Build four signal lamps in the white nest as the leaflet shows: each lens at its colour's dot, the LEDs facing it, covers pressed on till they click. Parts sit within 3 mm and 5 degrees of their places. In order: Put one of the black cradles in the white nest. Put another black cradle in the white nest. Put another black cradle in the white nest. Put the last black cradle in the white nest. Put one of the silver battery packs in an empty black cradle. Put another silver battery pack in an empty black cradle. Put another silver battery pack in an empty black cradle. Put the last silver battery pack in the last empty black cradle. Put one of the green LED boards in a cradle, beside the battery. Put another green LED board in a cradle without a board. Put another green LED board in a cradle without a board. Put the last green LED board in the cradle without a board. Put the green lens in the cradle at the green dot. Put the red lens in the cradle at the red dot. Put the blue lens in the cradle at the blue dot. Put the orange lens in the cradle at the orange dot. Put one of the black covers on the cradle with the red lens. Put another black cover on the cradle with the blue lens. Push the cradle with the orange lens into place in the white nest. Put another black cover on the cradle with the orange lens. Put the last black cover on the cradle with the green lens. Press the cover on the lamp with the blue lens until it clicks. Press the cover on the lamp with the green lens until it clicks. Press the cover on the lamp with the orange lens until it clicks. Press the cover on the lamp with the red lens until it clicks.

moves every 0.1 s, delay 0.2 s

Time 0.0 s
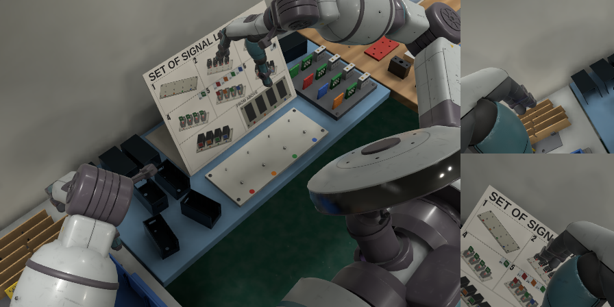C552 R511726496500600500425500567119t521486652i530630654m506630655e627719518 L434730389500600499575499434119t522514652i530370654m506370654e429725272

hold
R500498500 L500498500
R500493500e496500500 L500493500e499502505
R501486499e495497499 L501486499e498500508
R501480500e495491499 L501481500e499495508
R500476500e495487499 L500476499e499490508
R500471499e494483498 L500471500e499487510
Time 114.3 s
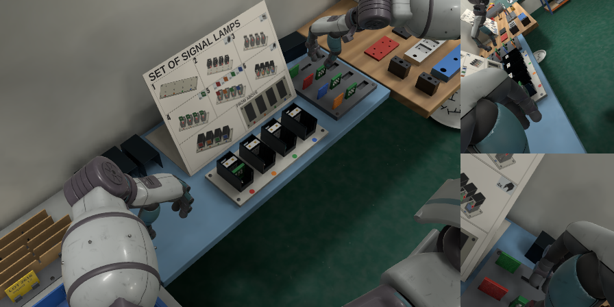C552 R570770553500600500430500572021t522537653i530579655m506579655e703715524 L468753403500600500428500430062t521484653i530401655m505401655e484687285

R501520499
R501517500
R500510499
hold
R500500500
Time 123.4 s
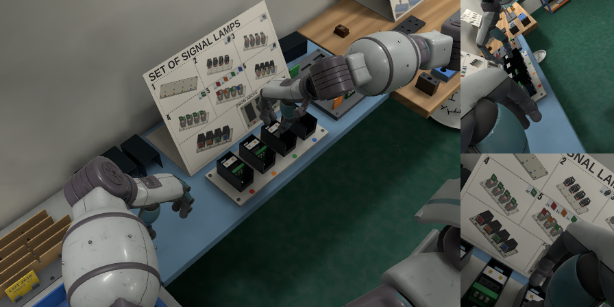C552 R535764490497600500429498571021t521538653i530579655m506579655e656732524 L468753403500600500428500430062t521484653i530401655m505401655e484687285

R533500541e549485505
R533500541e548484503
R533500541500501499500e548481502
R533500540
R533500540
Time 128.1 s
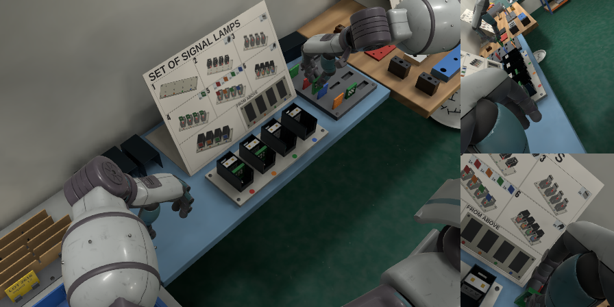C552 R559757517505600504430500572003t522545652i529569654m506569654e685718528 L468753403500600500428500430062t521484653i530401655m505401655e484687285

R467500457502500497500e440512496
R468502459502500497500e441511493
R471503462502499498500e446510489
R477506470502499498500e460508491
R485507480
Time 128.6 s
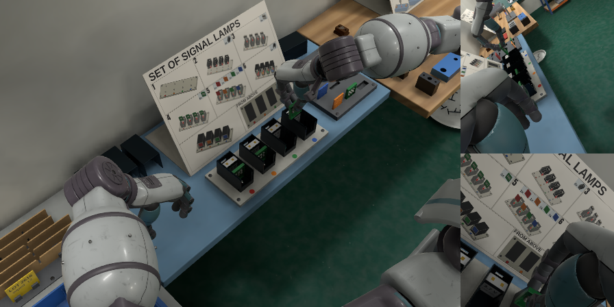C552 R542758494509599508431501572003t522545652i529569654m506569654e653725526 L468753403500600500428500430062t521484653i530401655m505401655e484687285

R493506490
R498502497
hold
hold
hold
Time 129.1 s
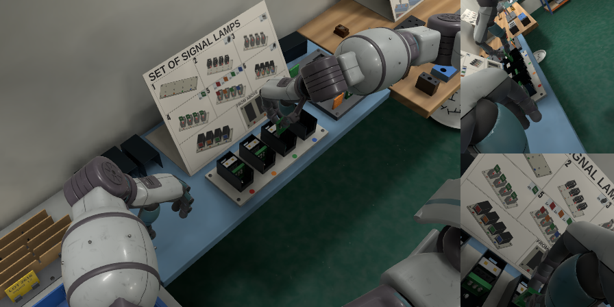C552 R534760485511599510430501572003t522545652i529569654m506569654e641728523 L468753403500600500428500430062t521484653i530401655m505401655e484687285

R500502500501499500500
R500505501501497500500
R500506501500496501500
R501505501500497501500
R501505501
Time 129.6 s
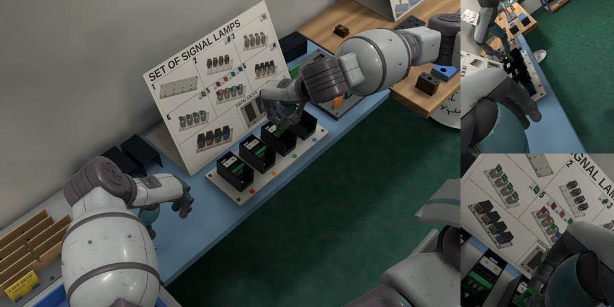C552 R534761485511599511429500570003t522545652i529569654m506569654e642729523 L467753403500600500428500430062t521484653i530401655m505401655e484687285

R500505500500499500500
R499504499
R498503499
R500503500499500501500
R501503501498500503500
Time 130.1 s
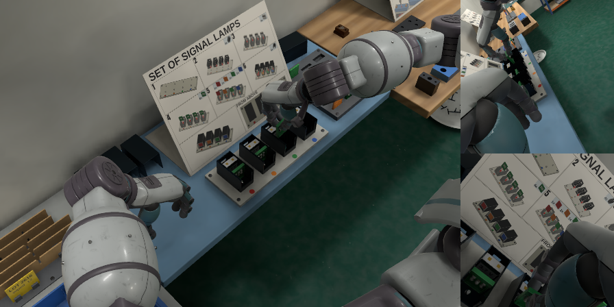C552 R534764485510599511426500568003t522545652i529569654m506569654e644730523 L468753403500600500428500430062t521484653i530401655m505401655e484687285

R503504503496500505500
R504505504495500506500
R504504504494500506500
R504504503495500505500
R502505502497500503500e513500501
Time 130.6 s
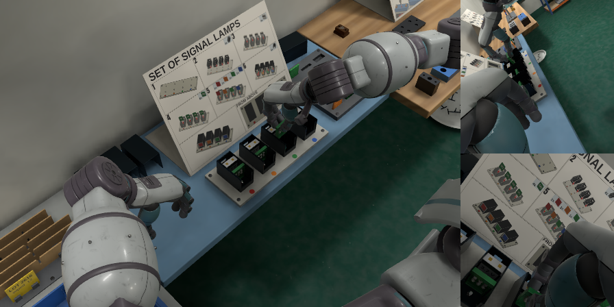C552 R535766486503600505426499568003t522545652i529569654m506569654e652732523 L468753403500600500428500430062t521484653i530401655m505401655e484687285

R501506501
R500506500
R500507500
R500505500
R500505500
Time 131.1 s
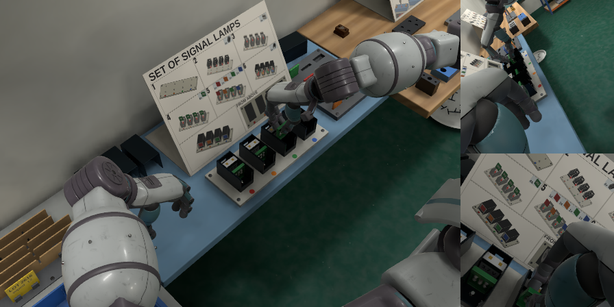C552 R536768486499600501427499568003t522545652i529569654m506569654e655733523 L468753403500600500428500430062t521484653i530401655m505401655e484687285

R500505500
R500506500
R500506500
R500506500
R500505500
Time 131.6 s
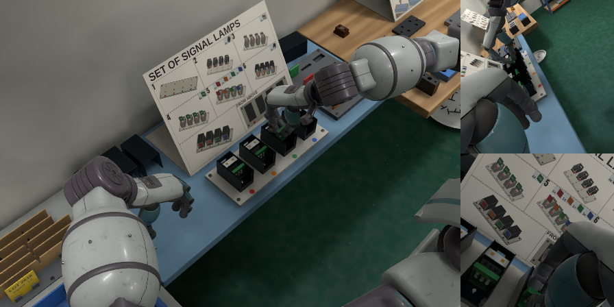C552 R536771486499600501427499568003t522545652i529569654m506569654e656734523 L468753403500600500428500430062t521484653i530401655m505401655e484687285

R500505500
R500504500
hold
hold
Rt500510497i500493497m500496498
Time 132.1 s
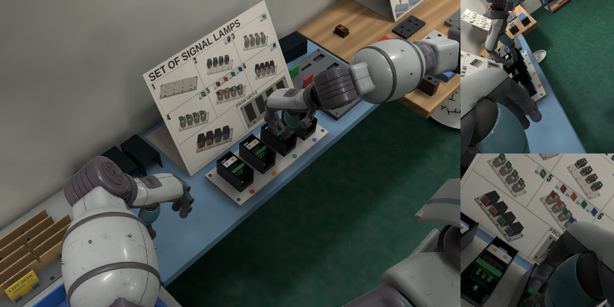C552 R536774486499600501427498568003t522545652i529569654m506569654e657736522 L468753403500600500428500430062t521484653i530401655m505401655e484687285

Rt500504499i500497499m500498499
Rt500499500i500501500m500501500
hold
Ri500501500m500501500
Rt500500499i500501500m500501500
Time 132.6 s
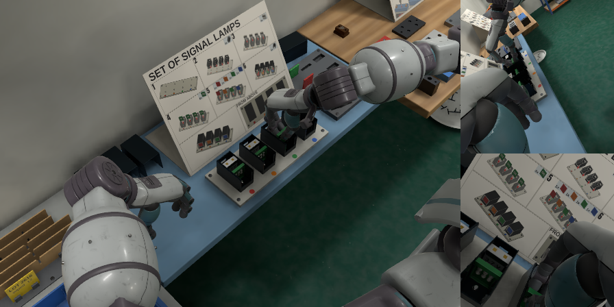C552 R536774486499600501427498568005t522543653i529569654m506569654e657736522 L468753403500600500428500430062t521484653i530401655m505401655e484687285

Rt500498500i500503500m500503500
Rt500497500i500504500m500504500
R499499500t500499500
R501490502t500496500i500508501m500508501
R505479505i500509500m500511501
R517477515i500505500m500506500e519483509
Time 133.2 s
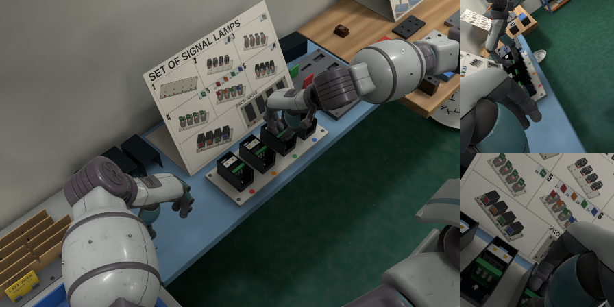C552 R536774486499600501427499568011t522541653i529573654m506572654e657735522 L468753403500600500428500430062t521484653i530401655m505401655e484687285

R530482526499501500500i501501500m500501500e537480510
R538488534499502500500i501499500e550480508
R541495535i500499500e554481505
R540499535t500499501e556481502
R540500535499501499500e555480498
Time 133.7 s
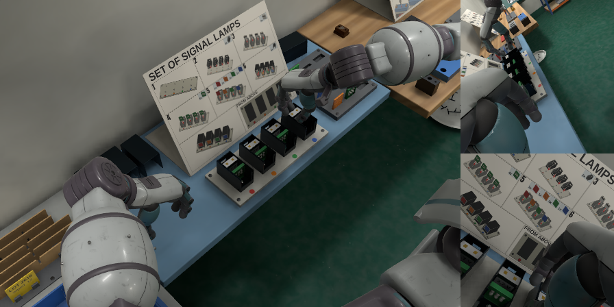C552 R547765496499600501427499569021t522538653i530580654m506580654e670728526 L467753403500600500428500430062t521484653i530401655m505401655e484687285

R539499535499502500500e554478495
R540501535e553477493
R541502535500501500500e551476491
R540501535500501500500e549475489
R538503534499502500500e544476487
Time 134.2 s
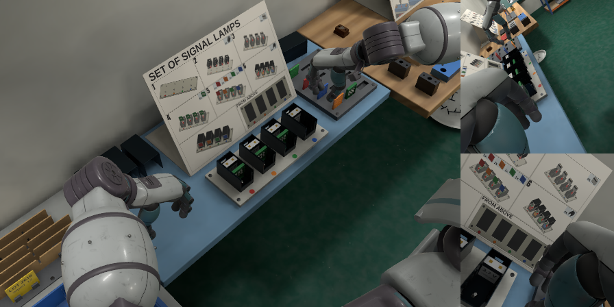C552 R571765516499600500429499570022t521537653i530579654m506579654e705714523 L468753403500600500428500430062t521484653i530401655m505401655e484687285

R536508531e538477487
R527512524e528485489
R517516515e515493493
R508511507e506499496
Re502501498
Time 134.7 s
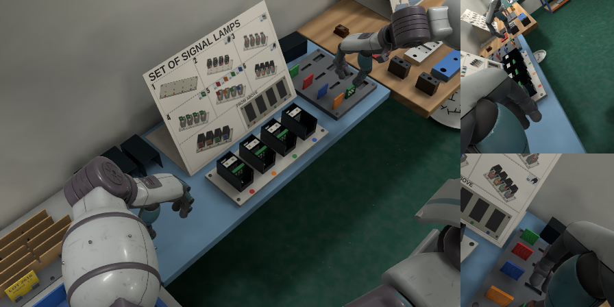C552 R588767531500600500430500571022t521537653i530579654m506579654e722705518 L468753403500600500428500430062t521484653i530401655m505401655e484687285

hold
hold
R500509500500501499500
R500518500501501499500
R500521500
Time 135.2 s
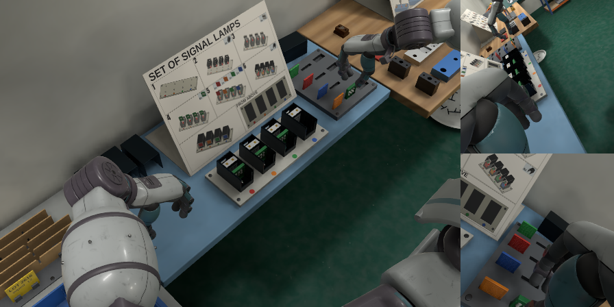C552 R590770533500600500430500572022t521537653i530579654m506579654e724705517 L468753403500600500428500430062t521484653i530401655m505401655e484687285

R500517500
R500510499
hold
hold
Rt500502500m500499500
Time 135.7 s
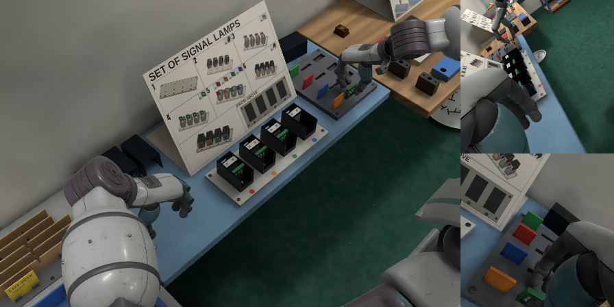C552 R590779533501600500431500572022t521537653i530579654m506579654e722708517 L468753403500600500428500430062t521484653i530401655m505401655e484687285

Rt500506500i500496500m500495500
hold
Rt500505500i500496500m500495500
Rt500505500i500496500m500495500
Rt500505500i500496500m500495500
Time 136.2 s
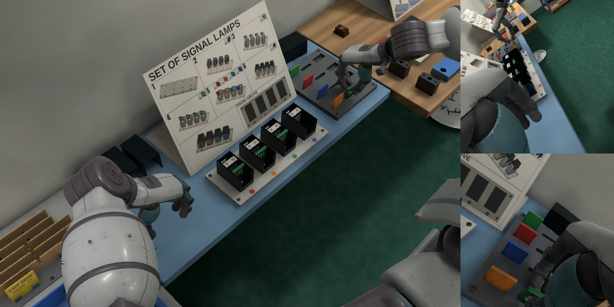C552 R590779533500600500431500572012t522543654i529575654m506574654e722708517 L468753403500600500428500430062t521484653i530401655m505401655e484687285

Rt500505500i500496500m500495500
Rt500500499i500496500m500500499
Rt500504499i500499500m500499499
Rt501510497i500497499m500497499
Rt501515495i500494497m500495498
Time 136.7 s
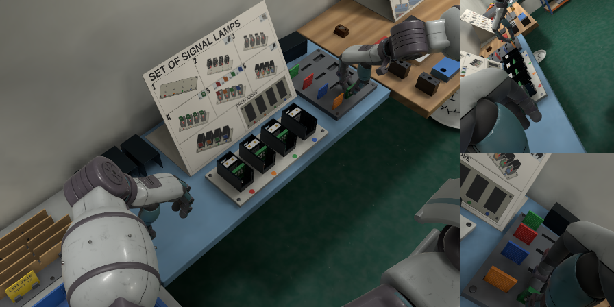C552 R590778533500600501431500572006t522545654i529571655m506571655e722708517 L468753403500600500428500430062t521484653i530401655m505401655e484687285

Rt501515495i500492497m500494498
R500498500i500491497
R500486500
R499471500m500494497
R496459497e497488504
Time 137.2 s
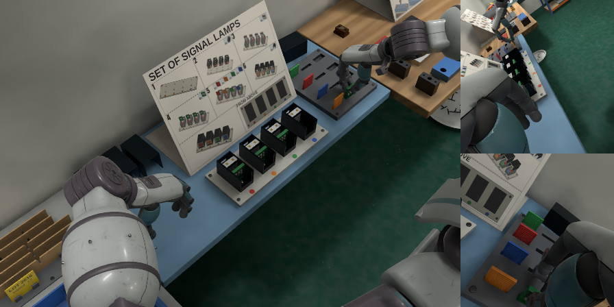C552 R590776533500600501431500572003t522547653i530571654m506571655e723707517 L468753403500600500428500430062t521484653i530401655m505401655e484687285

R491455492500501499500e490490508
R478465481501500498500
R465481471502500497500
R457493465503500496500
R455497464503500496500
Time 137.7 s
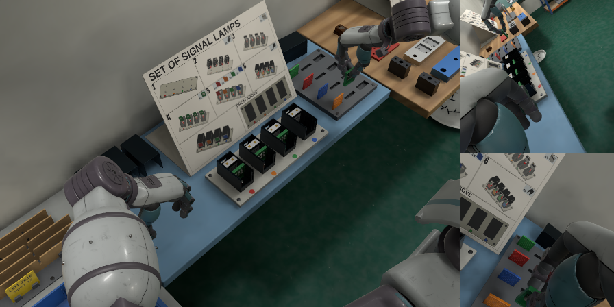C552 R581758525502600502431500572003t522547653i530571654m506570654e713708522 L468753403500600500428500430062t521484653i530401655m505401655e484687285

R456500464503500496500e432524513
R457500464503499496500e431520509
R459502465503499496500e433518505
R462504467503500497500e438516501
R470507474503500498500
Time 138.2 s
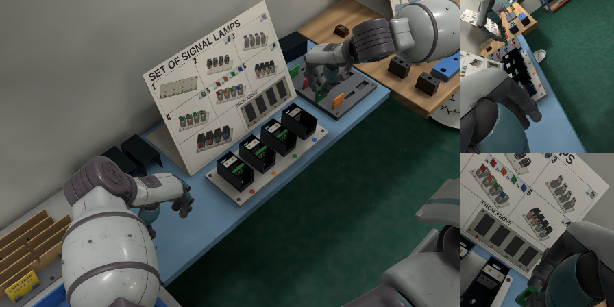C552 R558758507509599507431501572003t522547653i530571654m506570654e678720528 L468753403500600500428500430062t521484653i530401655m505401655e484687285

R480508483502500498500
R491506491
hold
hold
hold
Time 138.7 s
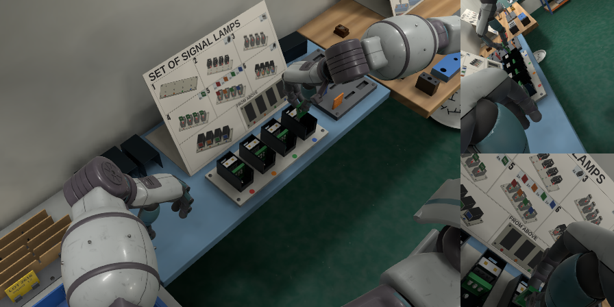C552 R549761499512599510431501572003t522547653i530571654m506570654e662725527 L467753403500600500428500430062t521484653i530401655m505401655e484687285

R500500500500499500500
R500502500500497501500
R501503500500495501500
R502504501500495501500
R501503500500495501500
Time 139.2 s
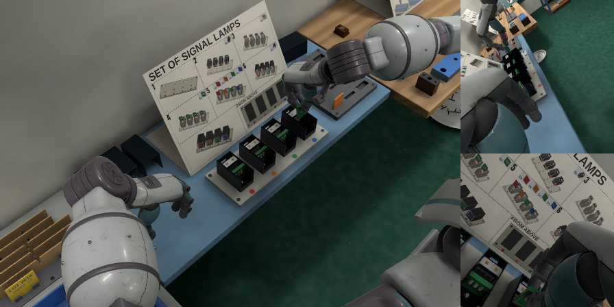C552 R549761499511599510429500570003t522547653i530571654m506570654e663725527 L467753403500600500428500430062t521484653i530401655m505401655e484687285

R500504500
R500505500
R500504499
R499503499499499501500
R500503500
